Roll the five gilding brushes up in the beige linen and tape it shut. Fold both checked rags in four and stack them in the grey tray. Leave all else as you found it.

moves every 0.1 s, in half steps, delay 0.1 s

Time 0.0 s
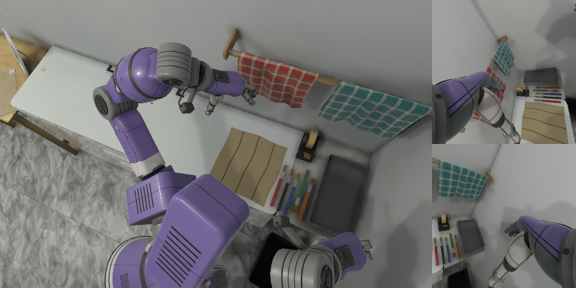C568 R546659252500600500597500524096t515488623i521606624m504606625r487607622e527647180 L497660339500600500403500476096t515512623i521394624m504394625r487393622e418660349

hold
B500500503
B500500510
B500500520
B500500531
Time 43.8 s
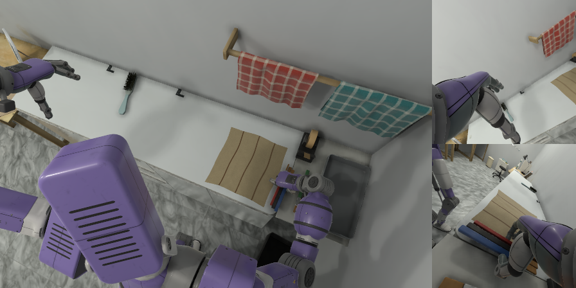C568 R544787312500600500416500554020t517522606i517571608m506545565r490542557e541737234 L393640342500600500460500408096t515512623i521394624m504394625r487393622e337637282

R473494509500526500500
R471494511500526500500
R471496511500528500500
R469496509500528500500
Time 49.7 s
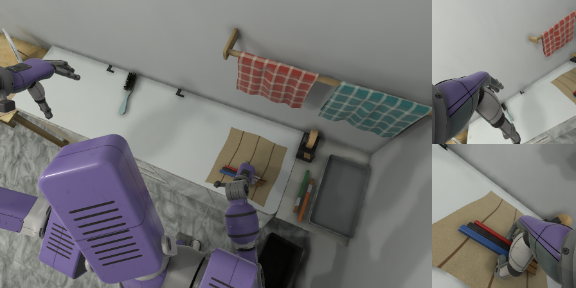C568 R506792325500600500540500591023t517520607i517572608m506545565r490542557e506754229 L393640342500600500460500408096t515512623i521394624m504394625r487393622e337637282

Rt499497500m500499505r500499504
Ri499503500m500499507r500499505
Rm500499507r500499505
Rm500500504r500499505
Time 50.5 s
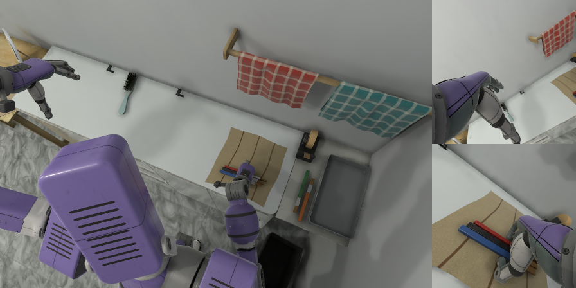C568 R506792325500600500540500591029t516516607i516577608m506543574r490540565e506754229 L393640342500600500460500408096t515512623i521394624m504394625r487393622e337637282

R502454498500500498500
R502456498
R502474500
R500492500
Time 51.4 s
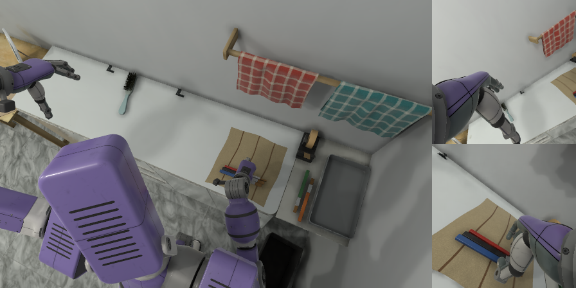C568 R506781325500600500540500592031t516515608i516579609m506543574r490540566e508753231 L393640342500600500460500408096t515512623i521394624m504394625r487393622e337637282

R527490491500476500500t500485515i500512514
R532488488500470500500t499483509i500515506
R534488486500468500500t501483502i500511501
R534490486500466502500t500489499i500510499
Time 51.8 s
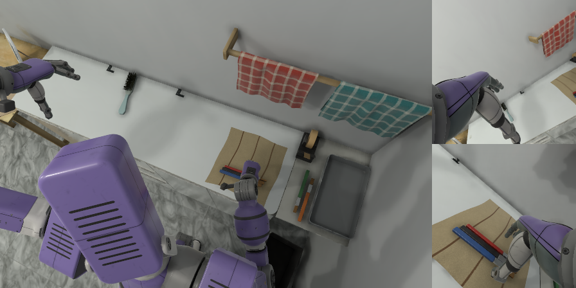C568 R512779323501600500522500598060t515496625i515599625m506543574r490540566e519750227 L393640342500600500460500408096t515512623i521394624m504394625r487393622e337637282

R534490488500466502500
R534490488500468500500
R536490488500468500500
R534494488498468502500i500501500
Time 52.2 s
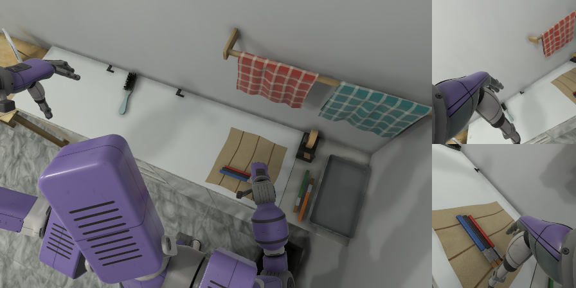C568 R520777320501600500496500600071t515488623i515605624m506543574r490540566e532743224 L393640342500600500460500408096t515512623i521394624m504394625r487393622e337637282

R534494488498468500500
R534494488500468500500
R532496486500468502500
R536498486500466502500
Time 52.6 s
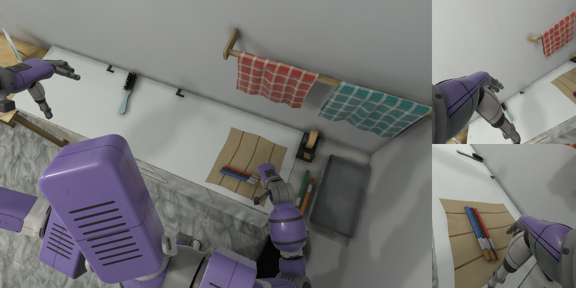C568 R526775318501600500475500597071t515488623i515606624m506543574r490540566e540738222 L393640342500600500460500408096t515512623i521394624m504394625r487393622e337637282

R538498485500466500500
R542500485500468500500
R548502482500468500500
R550502481500468500500
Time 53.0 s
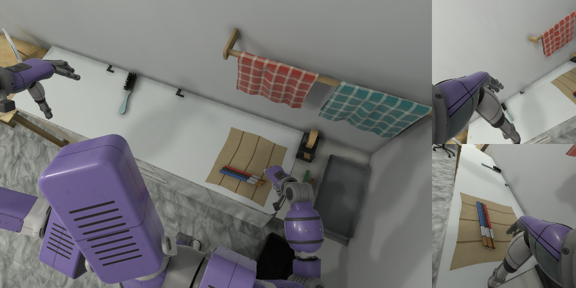C568 R536775314500600500448500586071t515488623i515606624m506543574r490540566e548730222 L393640342500600500460500408096t515512623i521394624m504394625r487393622e337637282

R551502481500466500500
R551504479498468500500
R551506479498468500500
R548508482500466500500
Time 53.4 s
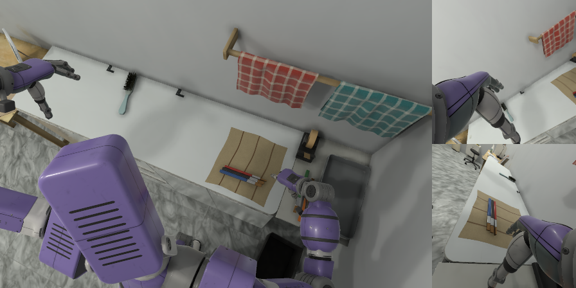C568 R546776310500600500431500572071t515488623i515606624m506543574r490540566e552726223 L393640342500600500460500408096t515512623i521394624m504394625r487393622e337637282

R540506485500466500500
R532506488500468498500
R527514489500472498500
R521522490498476500500
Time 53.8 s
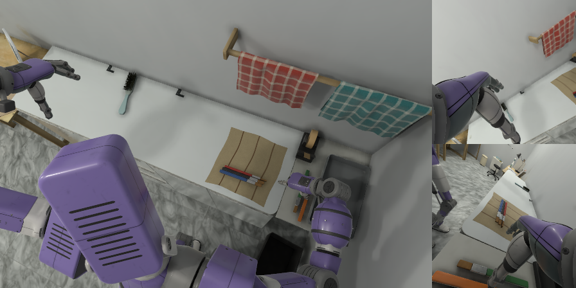C568 R556778306500600501413500550071t515488623i515606624m506543574r490540566e554724230 L393640342500600500460500408096t515512623i521394624m504394625r487393622e337637282

R515528493498484500500
R508528497500492498500
R502518498
R500506500
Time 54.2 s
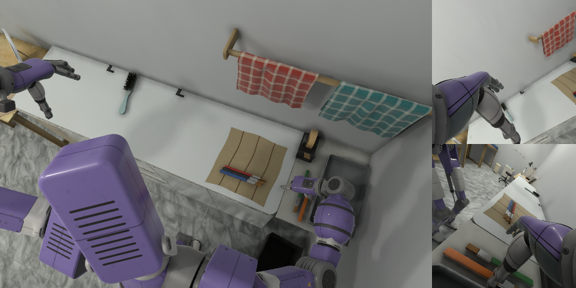C568 R559783305500600500409500541071t515488623i515606624m506543574r490540566e553725233 L393640342500600500460500408096t515512623i521394624m504394625r487393622e337637282

hold
hold
hold
R500506500
R502510500
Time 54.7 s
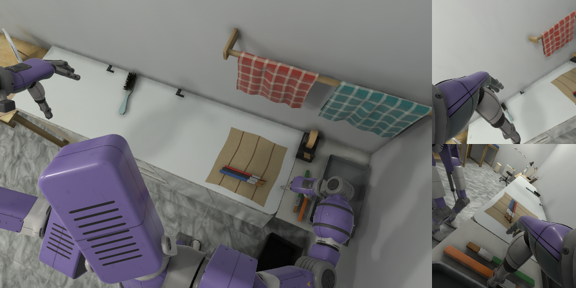C568 R559784305500600500409500541071t515488623i515606624m506543574r490540566e553725234 L393640342500600500460500408096t515512623i521394624m504394625r487393622e337637282

R502512500
R500510500
R500510500
hold
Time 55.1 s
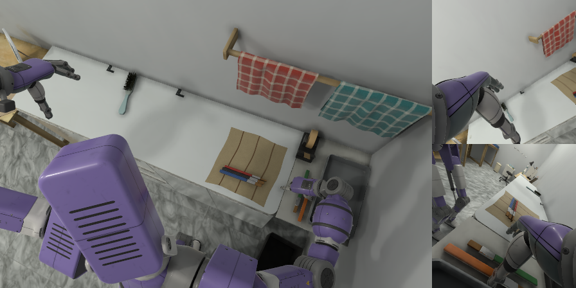C568 R559786305500600500409500541071t515488623i515606624m506543574r490540566e552725234 L393640342500600500460500408096t515512623i521394624m504394625r487393622e337637282

hold
R496500501
R492502503
R489502506
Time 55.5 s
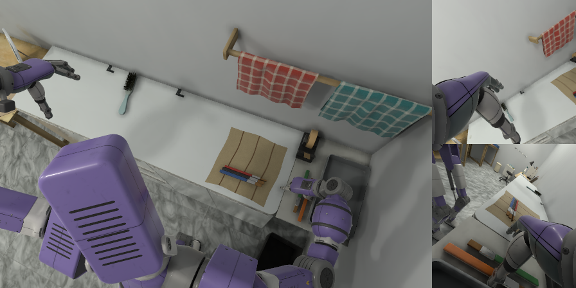C568 R559787305501600500409501541071t515488623i515606624m506543574r490540566e552726234 L393640342500600500460500408096t515512623i521394624m504394625r487393622e337637282

R485502507
R483502507
R483500507
R485500507
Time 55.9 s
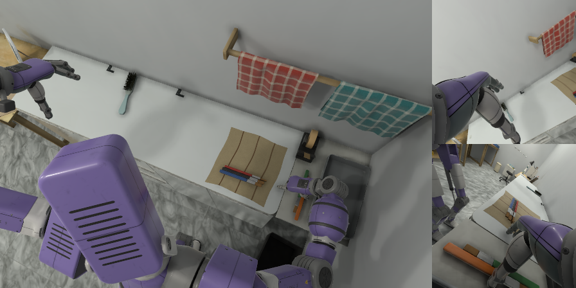C568 R555787307501600500409501541071t515488623i515606624m506543574r490540566e551727234 L393640342500600500460500408096t515512623i521394624m504394625r487393622e337637282

R485500507
R485500507
R485500507
R485500507
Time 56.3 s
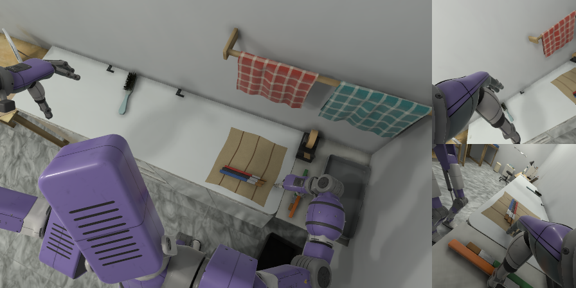C568 R552787308501600500409501541071t515488623i515606624m506543574r490540566e550727235 L393640342500600500460500408096t515512623i521394624m504394625r487393622e337637282

R485500507
R490500504
hold
hold
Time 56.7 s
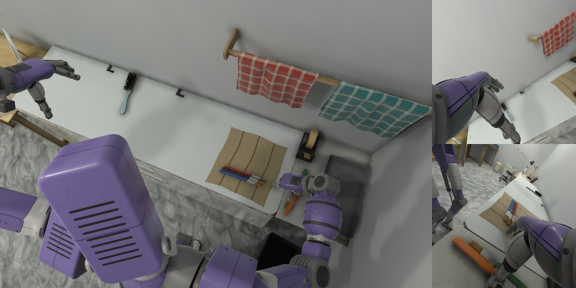C568 R549787309501600500409501541071t515488623i515606624m506543574r490540566e550728235 L393640342500600500460500408096t515512623i521394624m504394625r487393622e337637282

R504500499t500507501i500497501
R508500499500502502500t500513502i500492502
R508498499500504502500t500514500i500489502
R508498497500504500500t500512495i500487500
R510500496t500511489i500489494
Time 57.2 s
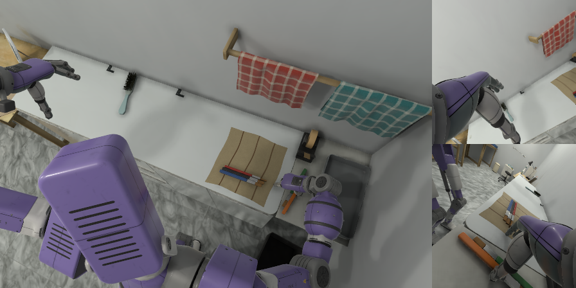C568 R551787309500600500409500542056t515500625i515598626m506543574r490540566e550728235 L393640342500600500460500408096t515512623i521394624m504394625r487393622e337637282

R510500498500502500500t501512484i500490489
R508498499500504500500t501509487i501489483
R508498499i501490488
R510500496500502500500t500503497i501497493
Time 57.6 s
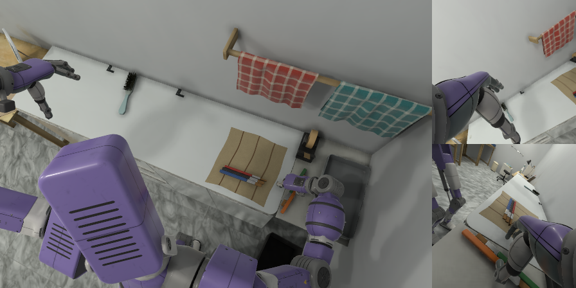C568 R553787308500600500410500545030t516516608i516579611m506543574r490540566e550728234 L393640342500600500460500408096t515512623i521394624m504394625r487393622e337637282

R510500496500504500500t500503499i500497498
R508500497500504500500t500503499i500498499m500500499
R508500499500504500500t500501500i500498500m500501500
R508500499t500502500i500499500m500500499
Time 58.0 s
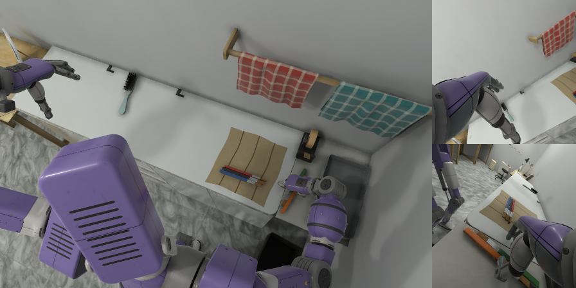C568 R554786308500600500412500547025t516519606i516575607m506543574r490540566e551727233 L393640342500600500460500408096t515512623i521394624m504394625r487393622e337637282

R508500499500504500500t500500501m500500501
R508500499t500500501
R508502499500502500500t500499500
R508500499500504500500
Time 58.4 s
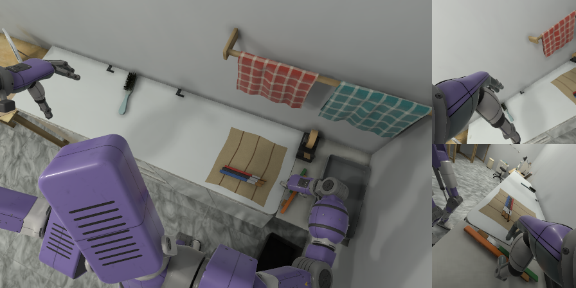C568 R556787307500600500413500549024t516520607i516574607m506544574r490540566e551727233 L393640342500600500460500408096t515512623i521394624m504394625r487393622e337637282

R506500499500504500500
R506502497500504500500
R508504497
R508504499500502500500
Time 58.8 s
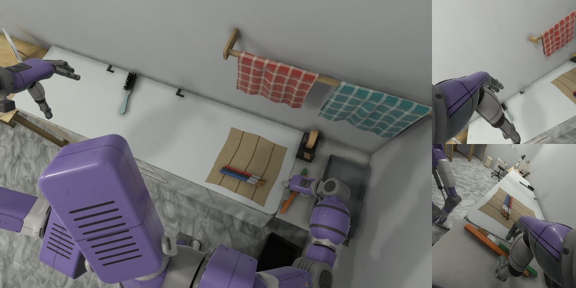C568 R558787307500600500414500551025t516519607i516574607m506544574r490540566e551727233 L393640342500600500460500408096t515512623i521394624m504394625r487393622e337637282

R506504499500504500500
R504504499500504500500
R504504499
R502504500500502500500
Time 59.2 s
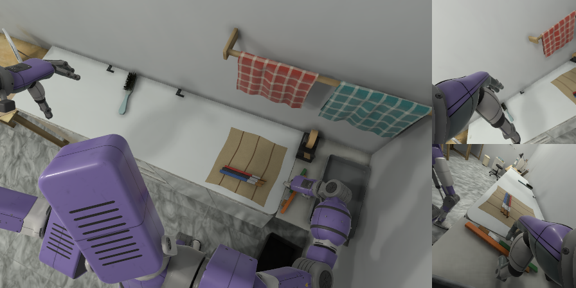C568 R559788307500600500415500553025t516519607i516574607m506544574r490540566e551727233 L393640342500600500460500408096t515512623i521394624m504394625r487393622e337637282

hold
R500500500
hold
hold
R500504500
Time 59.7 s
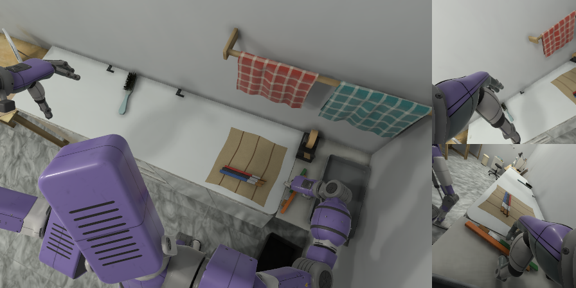C568 R559788307500600500416500554025t516519607i516574607m506544574r490540566e551727233 L393640342500600500460500408096t515512623i521394624m504394625r487393622e337637282

R500510500
R500512500
R500512500
R500508500
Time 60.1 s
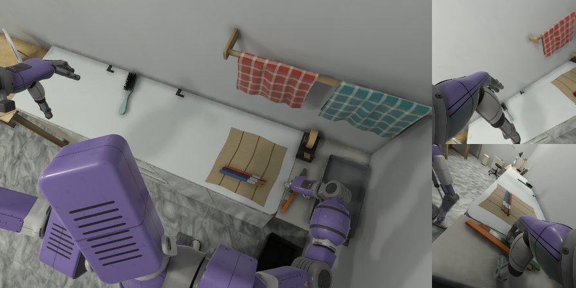C568 R559790307499600500416499554025t516519607i517574607m506544574r490540566e550728233 L393640342500600500460500408096t515512623i521394624m504394625r487393622e337637282

R500500500i500501501
hold
Ri500501502
hold
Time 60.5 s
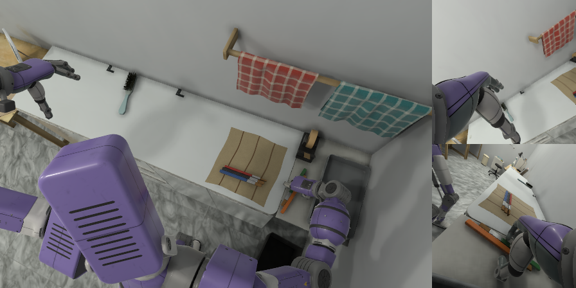C568 R559790307499600500416499554025t516519607i517574607m506544574r490540566e550728233 L393640342500600500460500408096t515512623i521394624m504394625r487393622e337637282

hold
Ri499501501
Ri499502501
R498500500500502498500
R496498501500506498500
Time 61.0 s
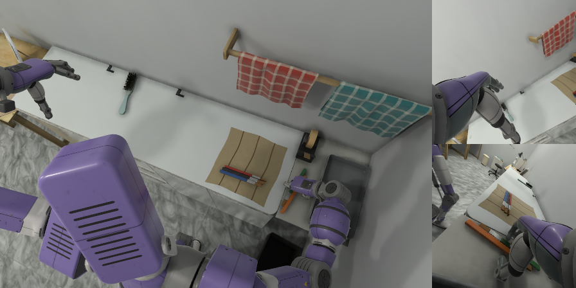C568 R559790307500600500416500554025t516519607i516574608m506544574r490540566e550728233 L393640342500600500460500408096t515512623i521394624m504394625r487393622e337637282

R492498503500508498500
R491500508500508500500
Ri500499499
hold
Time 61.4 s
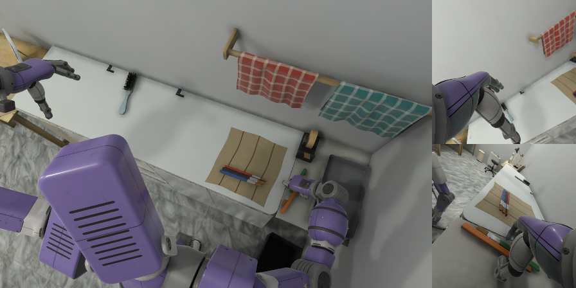C568 R558790308500600500419500558026t516519607i516576609m506544574r490540566e550728232 L393640342500600500460500408096t515512623i521394624m504394625r487393622e337637282

R498500500
hold
R500500500
R500504500
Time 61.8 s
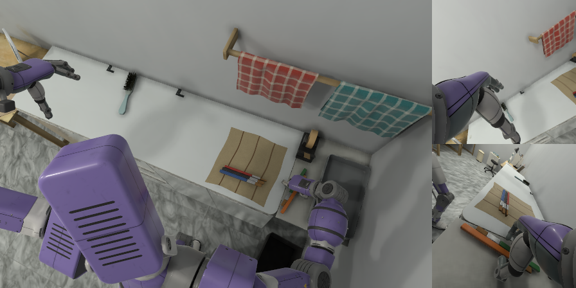C568 R558790308500600500419500558025t516519606i516575608m506544574r490540566e550728232 L393640342500600500460500408096t515512623i521394624m504394625r487393622e337637282

R500506500
R500508500
R500510500
R500510500
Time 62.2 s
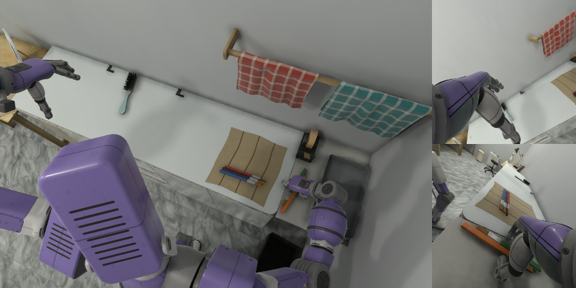C568 R557791308500600500419500558025t516519606i516575608m506544574r490540566e550729232 L393640342500600500460500408096t515512623i521394624m504394625r487393622e337637282

R500510500
R500508500
R500510500
R500500500t501500500
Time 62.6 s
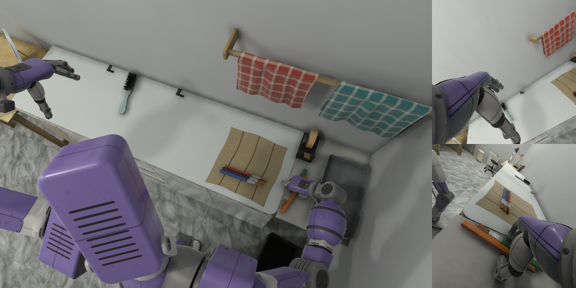C568 R557793308500600500419500558025t516519606i516574607m506544574r490540566e549729233 L393640342500600500460500408096t515512623i521394624m504394625r487393622e337637282

hold
Rt500501500
Rt499500500
Ri500500501
hold
Rt500503500i500497501
Rt501505500i501495500
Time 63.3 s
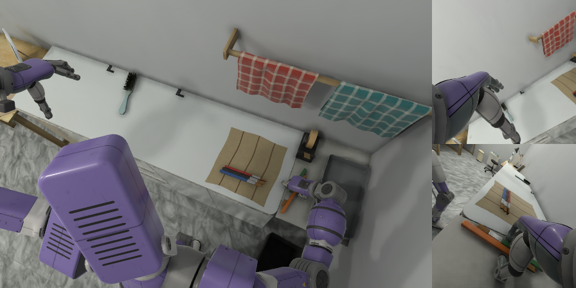C568 R557792308500600500419500558025t516519606i516574608m506544574r490540566e549729232 L393640342500600500460500408096t515512623i521394624m504394625r487393622e337637282

hold
Ri501495500
Ri500495500
Rt500502500i500495500
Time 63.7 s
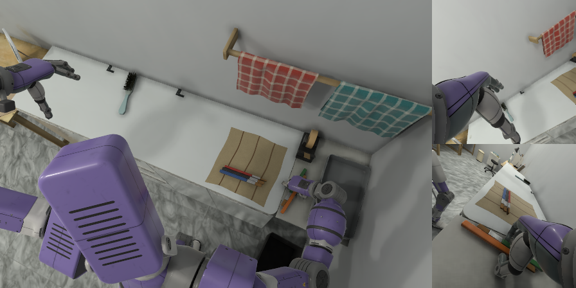C568 R557792308500600500419500558018t517524606i517569607m506544574r490540566e549729232 L393640342500600500460500408096t515512623i521394624m504394625r487393622e337637282

Rt500503500i500495500
Rt500501500i500500501
Rt500501499i500498499m500500499r500500499
Rt500503498i501497498m500500497r500500497
hold
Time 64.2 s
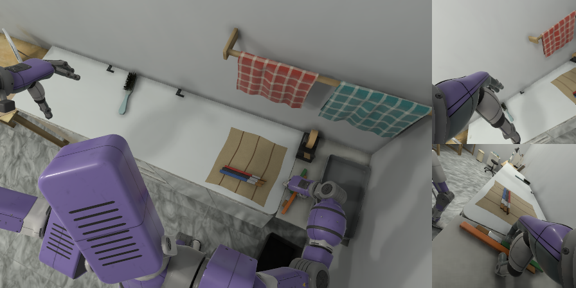C568 R558792308500600500419500558014t517525606i518565607m506544573r490540565e549729232 L393640342500600500460500408096t515512623i521394624m504394625r487393622e337637282

R500500500t500504499i501496499m500500497r500500497
Rt500503499m500500497r500500497
Rm500500497
Rt500502499m500500497r500500497
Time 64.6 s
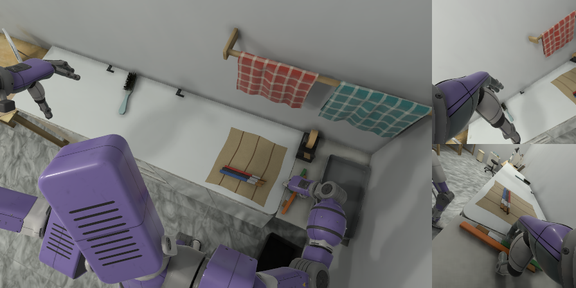C568 R558792308500600500419500558013t517527606i518566608m506544569r490540561e549729232 L393640342500600500460500408096t515512623i521394624m504394625r487393622e337637282

Rm500500497r500501498
Ri500495498m500500497r500501498
Rm500500497
Rm500501498r500501499
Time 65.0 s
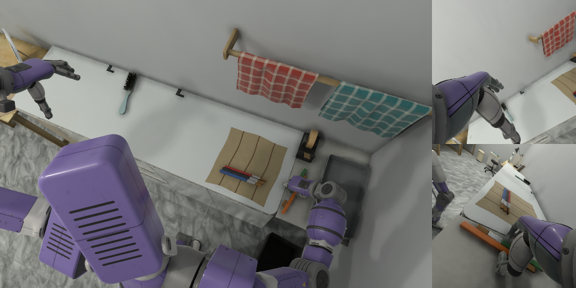C568 R558792308500600500419500558013t517527607i517566608m506544566r490541558e549729232 L393640342500600500460500408096t515512623i521394624m504394625r487393622e337637282

Rr500501499
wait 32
Ri501495498
Rt499502499
hold
hold
hold
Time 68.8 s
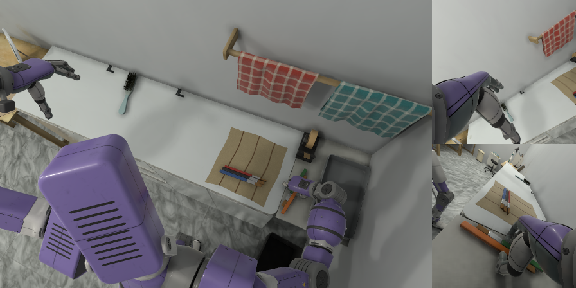C568 R558792308500600500419500558013t517527607i518566608m506545564r490542557e549729232 L393640342500600500460500408096t515512623i521394624m504394625r487393622e337637282

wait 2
R500500500
R500498500
hold
R500496500
R500494500
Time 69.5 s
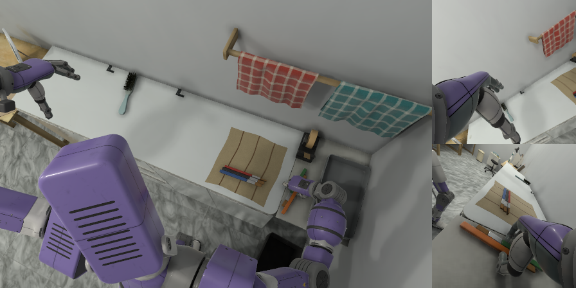C568 R558792308500600500419500558013t517527607i518566608m506545564r490542557e549729232 L393640342500600500460500408096t515512623i521394624m504394625r487393622e337637282

R500488500
R502484500
R502482500
R500482500
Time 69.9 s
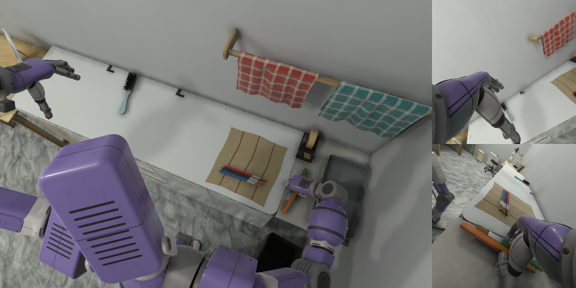C568 R558789308500600500419500558013t517527607i518566608m506545564r490542557e550728231 L393640342500600500460500408096t515512623i521394624m504394625r487393622e337637282

R500482500
R500484500
R500490500
hold
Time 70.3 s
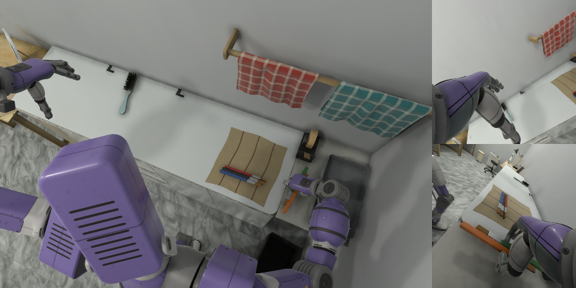C568 R558785308500600500419500558013t517527607i518566608m506545564r490542557e551727231 L393640342500600500460500408096t515512623i521394624m504394625r487393622e337637282

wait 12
Rt500502498
hold
hold
Rt500502499
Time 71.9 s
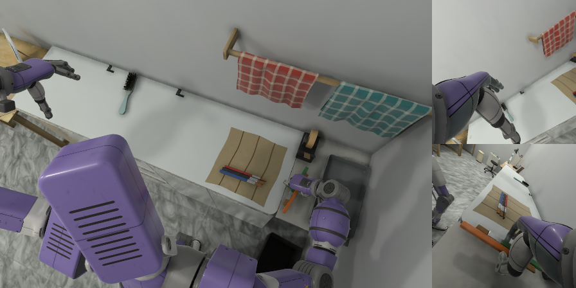C568 R558786308500600500419500558013t517527606i518566608m506545564r490542557e551727231 L393640342500600500460500408096t515512623i521394624m504394625r487393622e337637282

hold
hold
hold
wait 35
R498498500500502500500
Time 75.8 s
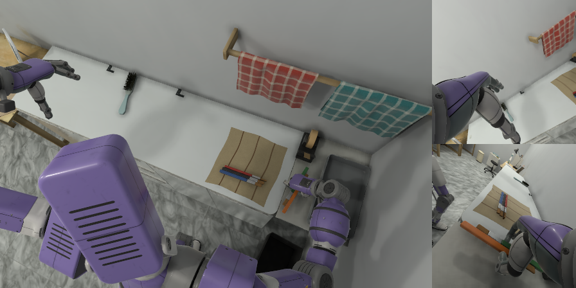C568 R558786308500600500419500558013t517527607i518566608m506545564r490542557e551727231 L393640342500600500460500408096t515512623i521394624m504394625r487393622e337637282

R490498504500506500500
R483496505500512500500
R471492509500520500500
R464492512500526500500
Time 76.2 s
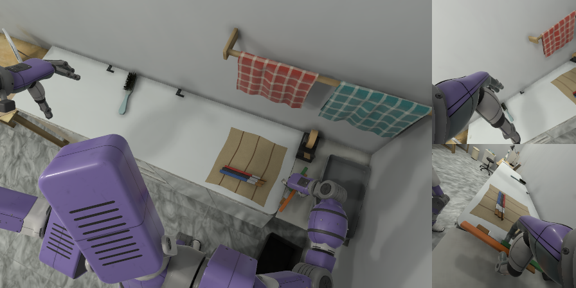C568 R555785309500600500423500564013t517527607i518566608m506545564r490542557e551728229 L393640342500600500460500408096t515512623i521394624m504394625r487393622e337637282

R460492513500526500500
R458492513500526500500
R458494513500528500500
R458494513500528500500
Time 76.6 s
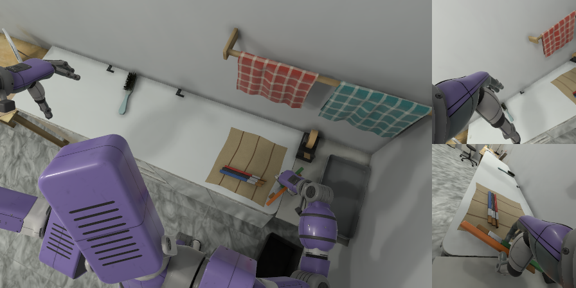C568 R546783312500600499438501578013t517527607i518566608m506545564r490542557e549730224 L393640342500600500460500408096t515512623i521394624m504394625r487393622e337637282

R458494513500528500500
R456496514500528500500
R456498514500528500500
R456498514500528502500
